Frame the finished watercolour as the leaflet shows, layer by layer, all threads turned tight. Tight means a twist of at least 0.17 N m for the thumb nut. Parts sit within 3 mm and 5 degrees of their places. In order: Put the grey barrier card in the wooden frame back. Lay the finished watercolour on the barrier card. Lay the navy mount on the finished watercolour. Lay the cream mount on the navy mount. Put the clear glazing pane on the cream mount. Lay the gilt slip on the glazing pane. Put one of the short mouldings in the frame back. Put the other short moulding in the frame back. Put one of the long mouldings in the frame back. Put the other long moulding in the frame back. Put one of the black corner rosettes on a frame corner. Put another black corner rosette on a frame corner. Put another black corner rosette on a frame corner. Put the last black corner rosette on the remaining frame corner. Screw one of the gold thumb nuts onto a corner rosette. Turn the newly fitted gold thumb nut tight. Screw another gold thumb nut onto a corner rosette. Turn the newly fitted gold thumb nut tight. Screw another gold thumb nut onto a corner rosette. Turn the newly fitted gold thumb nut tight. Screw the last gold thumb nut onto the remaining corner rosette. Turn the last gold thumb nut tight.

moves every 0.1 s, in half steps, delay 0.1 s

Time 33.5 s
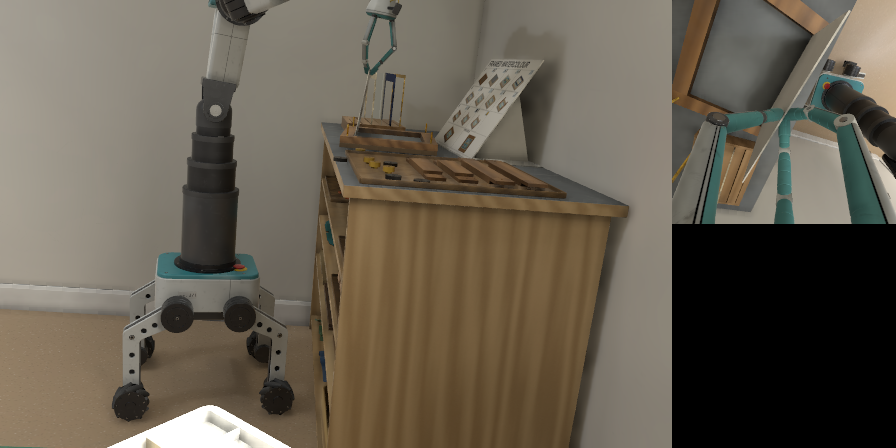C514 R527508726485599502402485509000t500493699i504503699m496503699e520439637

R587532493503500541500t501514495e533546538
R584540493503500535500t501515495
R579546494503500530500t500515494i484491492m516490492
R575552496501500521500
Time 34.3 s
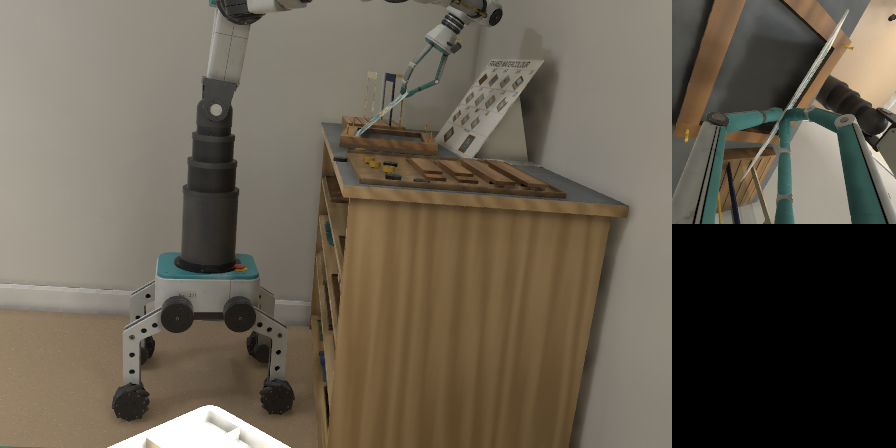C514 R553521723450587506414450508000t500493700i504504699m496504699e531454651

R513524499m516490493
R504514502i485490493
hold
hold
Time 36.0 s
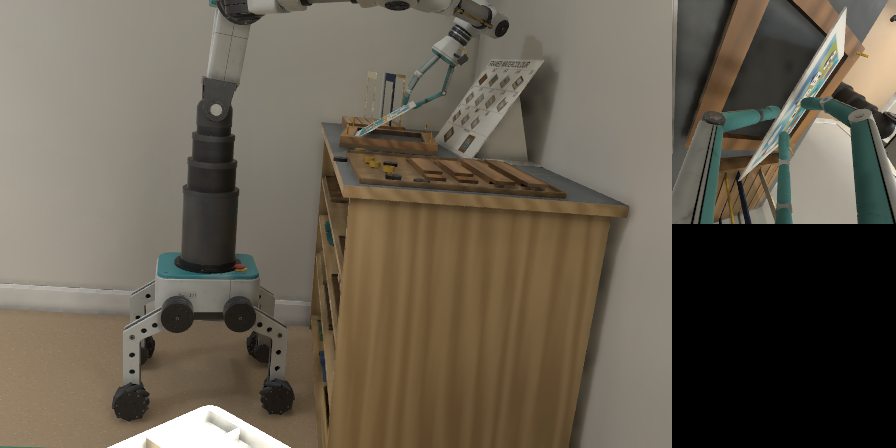C514 R557527723450586506414450508038t500489700i528516705m472516705e532457654

Ri509505501m491505501
Ri509505501m491505501
Ri509505500m491505500
R499502501499500496500i507504500m492504500
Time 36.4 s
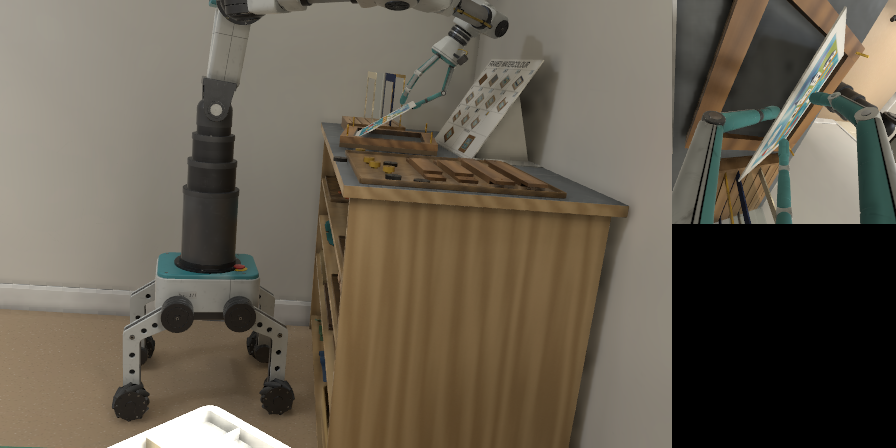C514 R557527723450586506414450508055t500489700i539523706m461522706e532457653

R501510501498498489500i507504499m493504499
R508528500496498484500i506504499m493504499
R516548499498498483500i506504499m494504499
R521566499499500487500i506504499m494504499
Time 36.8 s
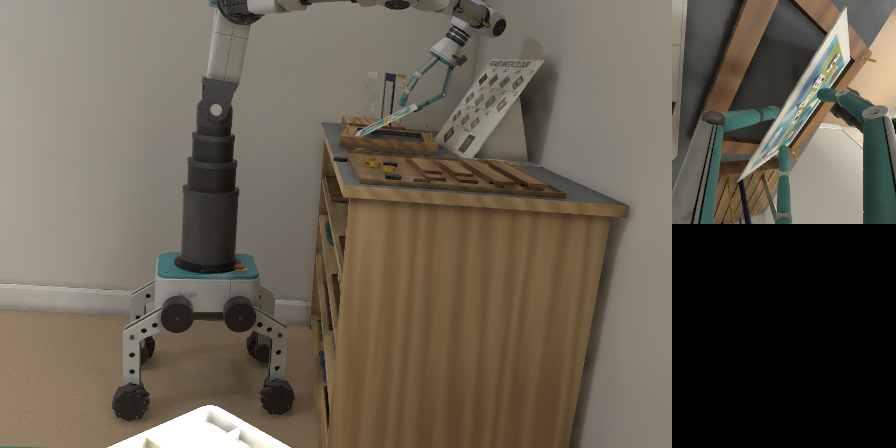C514 R558530723455589504411455508069t500489700i548528705m452528705e532457653

R524572499i506504499m494504499
R524566499499500496500t500501500i506503499m494504499
R518556499i506503499m494503499
R514538501i506503498m494503498
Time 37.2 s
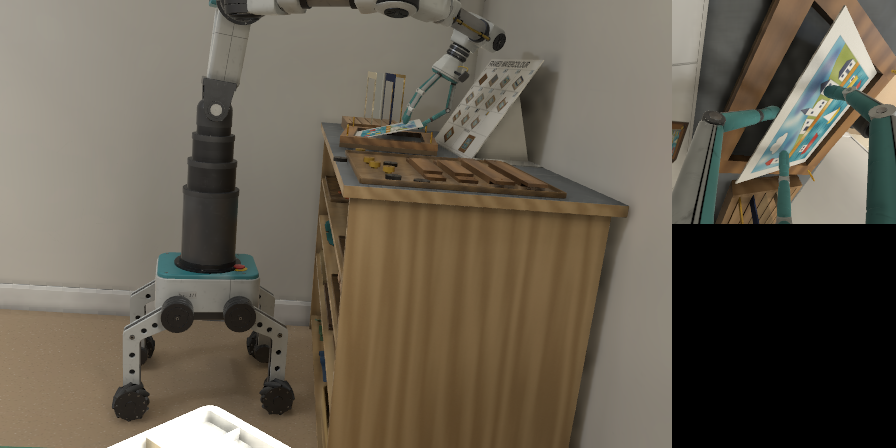C514 R563542722459591504409459508080t500489700i555532704m445532704e532461654

R510522499i505503498m495503498
R513508499i505503498m495503498
R516502499i506504498m494504498
R516498499i507504498m494504498
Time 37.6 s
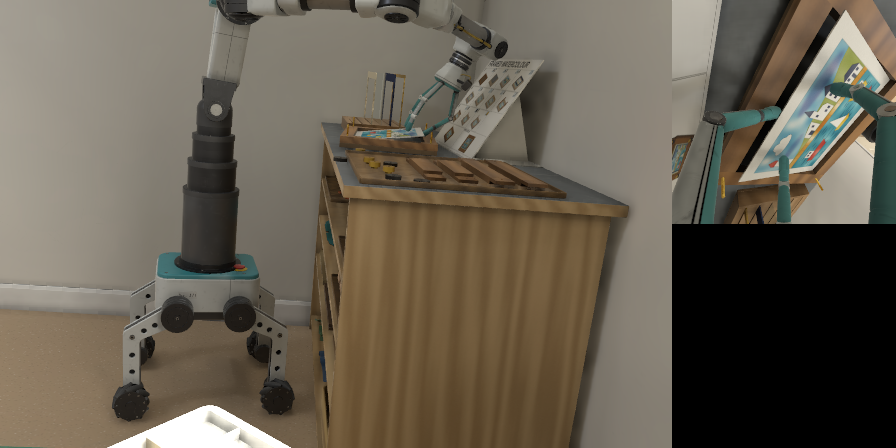C514 R565546722459591503409459508089t500489700i562536701m438536701e533464656

R511496500m495503499
R504492502
R501486501t500501500
R499482501
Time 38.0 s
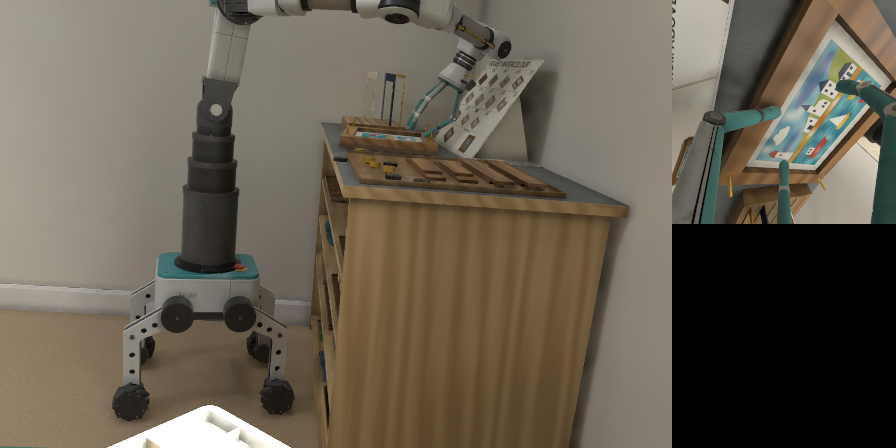C514 R568546722459591503409459508098t500489700i567539700m432539700e534464657

R499480501t500501500e499486501
R499482501e499488501
R499488501
Rt500501500
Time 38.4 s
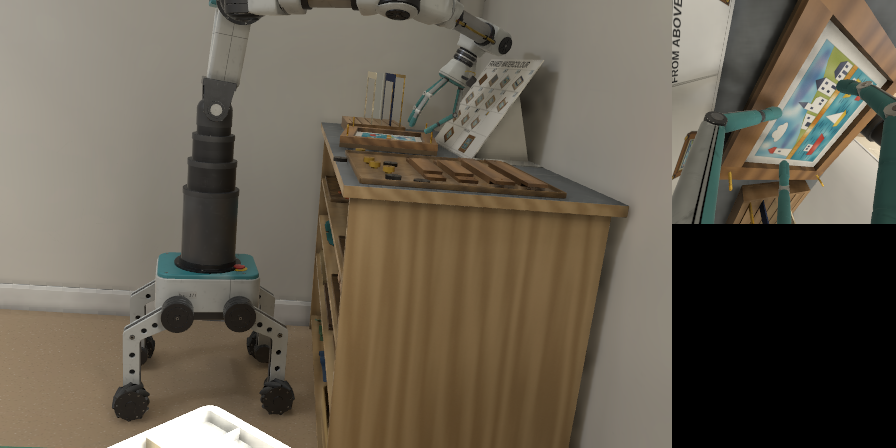C514 R568543722460591503409459508098t500491700i567539700m432539700e534462657

hold
hold
R490484512500500497500t500492500i496497500m503498500
R482466528500500494500i491495500m508495500
R470438550500498492500i490494500m509495500
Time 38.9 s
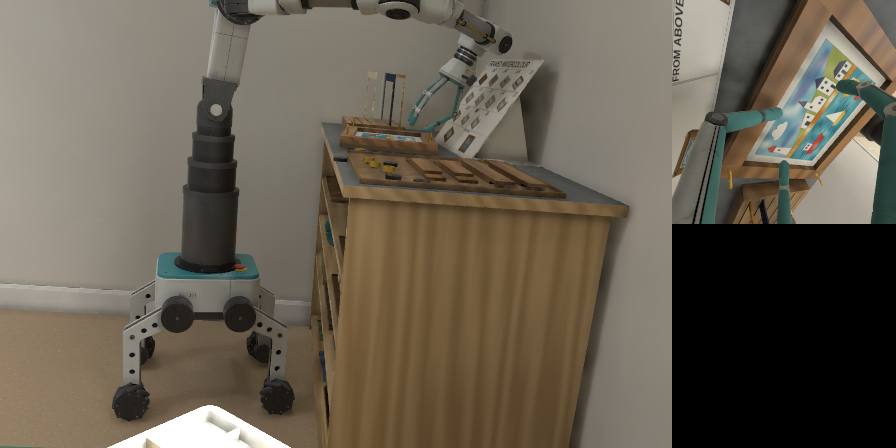C514 R568543722460591503409459508097t500490700i567539700m433539700e534462658

R459418568500496489500i490494500m509495500
R455404580501496486500i490494500m509495500
R450400585501496486500i490494500m509494500
R450400587501496486500i490494500m509494500
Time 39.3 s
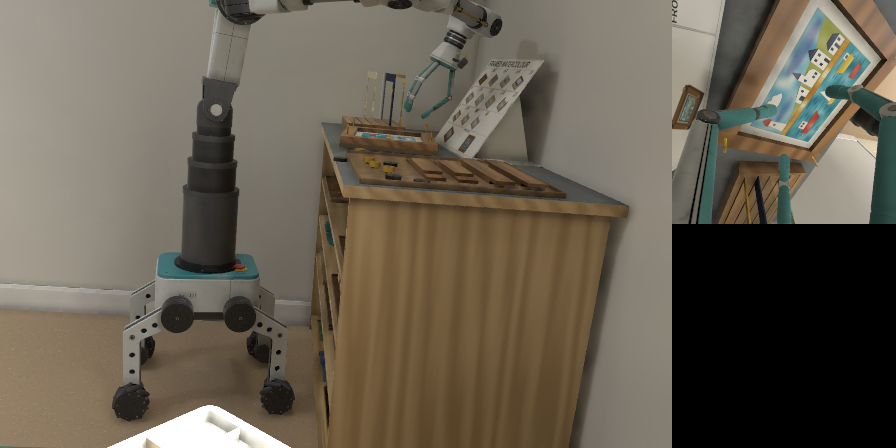C514 R563531732465594503406465507083t500483700i554531700m444533700e533455659

R452402589501496486500i490494500m510494500
R454408595501494486500i490494500m510495500
R455416602499494484500i490494500m510495500e498442565
R458428610499494484500i489494500m510494500
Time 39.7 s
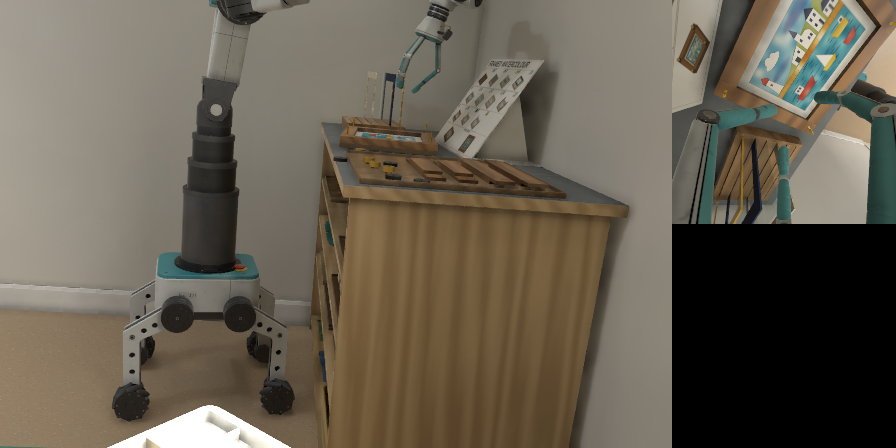C514 R556515746474596502404474504063t500483700i541523700m456525700e533445666

R463438619499496484500i489494500m510494500
R469452625501496486500i489494500m511494500
R473464629502496485500i489494500m511494500
R478478632501494483500i489494500m511494500
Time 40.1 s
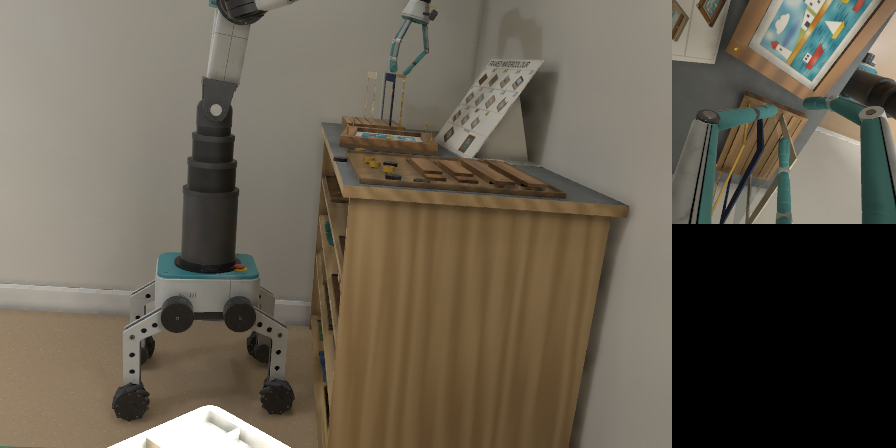C514 R550505766482598501402482501044t500483700i528516700m469518700e532436681

R481486635501494483500i490494500m511493500
R485494637499496484500i495497500m510494500
R487500635499496484500i496498500m505497500
R487502627501496486500m504498500
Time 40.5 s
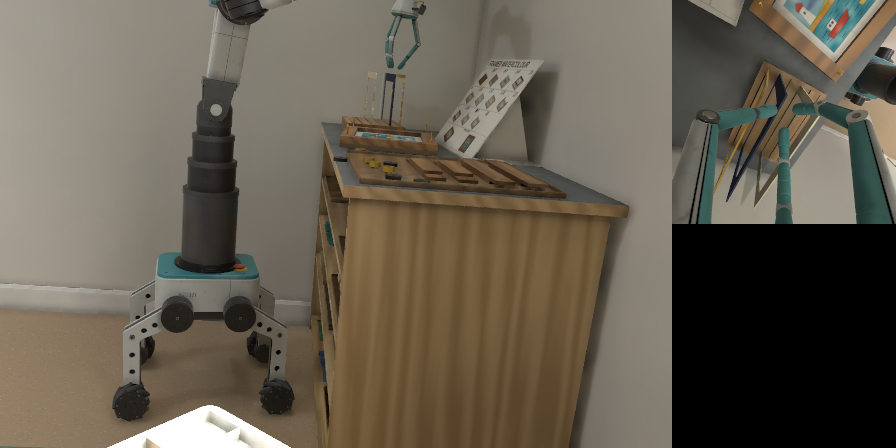C514 R548502788491600500400491498024t500483700i516509700m482510700e530434702

R489502614501496486500
R490500586
R494500558500498492500
R495498530
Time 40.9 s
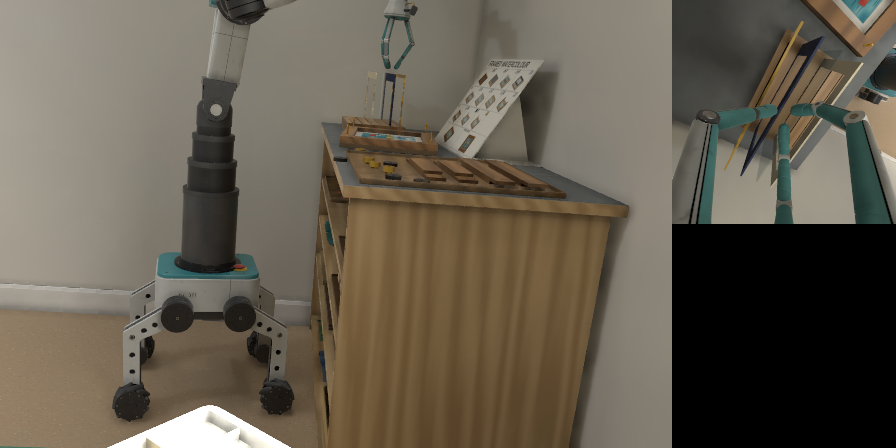C514 R547503808498600499400498496020t500483700i514508700m486508700e524435722

hold
hold
R499498501
hold
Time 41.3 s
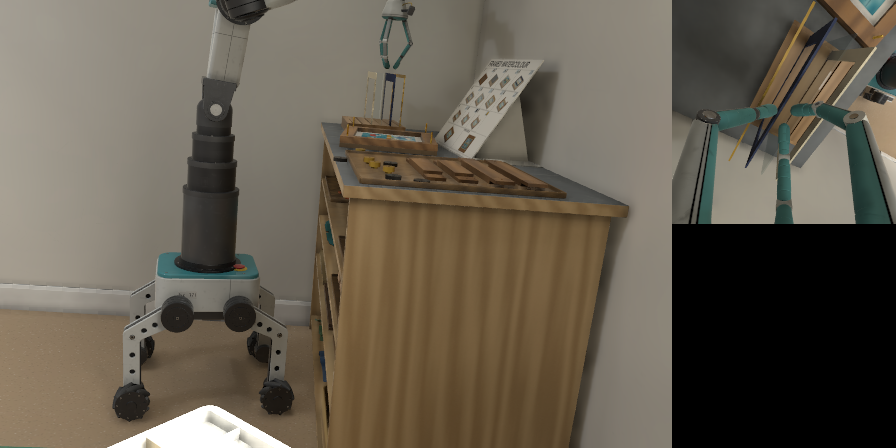C514 R547503811500600500400500496020t500483700i514508700m486508700e522435725

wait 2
R497510500
R499522499
R499534499
R499536499503500500500
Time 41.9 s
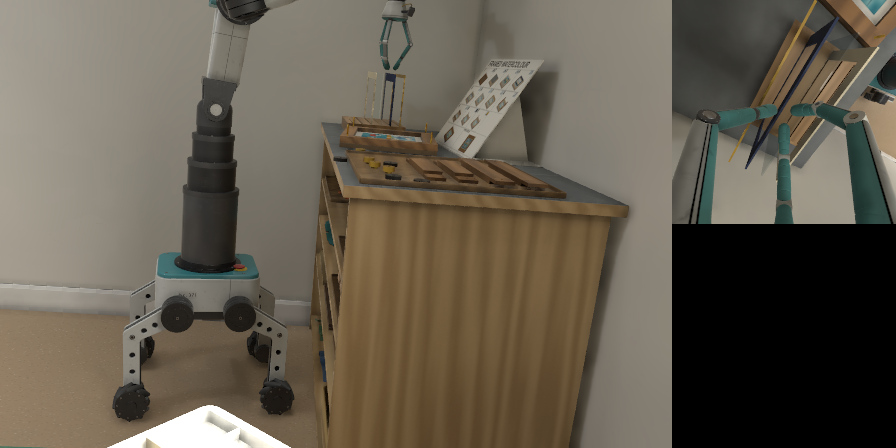C514 R547504811500600500400500496020t500483700i514508700m486508700e523436725

R497530500
R497518500
R497508500
hold
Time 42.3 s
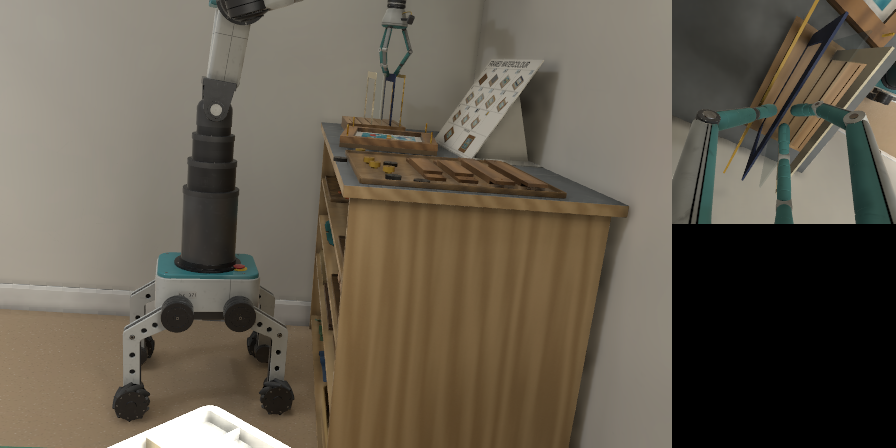C514 R547510811500600501400500496020t500483700i514508700m486508700e524438724

hold
hold
Rt500504500i497498500m503498500
Rt500506500i496497500m505497500
Rt500506500i495497500m505497500
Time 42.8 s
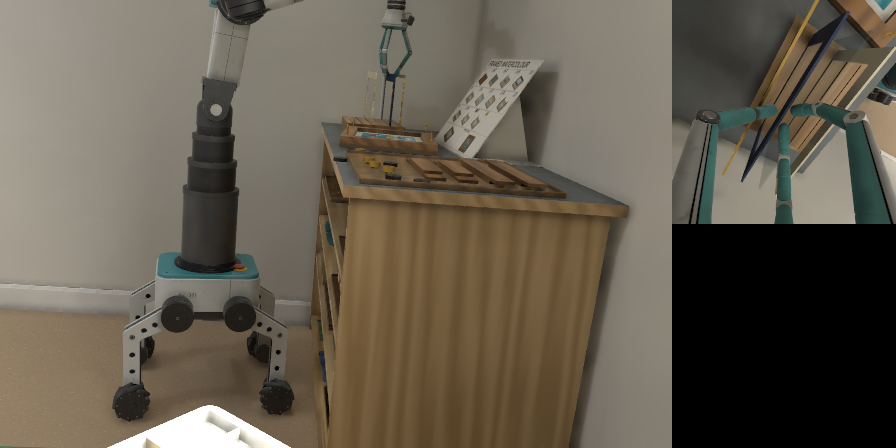C514 R547510811500600501400500496018t500484700i513508700m487508700e524438724

Rt500506500i495497500m505497500
Rt500506500i495497500m505497500
Rt500506500i495497500m505497500
Rt500503499i498499499m503498499
